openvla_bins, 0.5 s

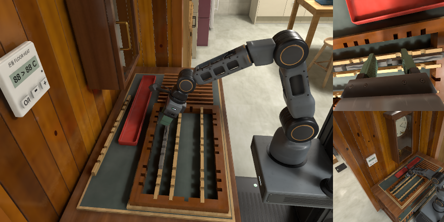R -3 24 990, -41 70 58, 10 -60 79, 58. Camera 1488, -3 -80 -61

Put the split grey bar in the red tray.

75 86 186 128 128 128 131
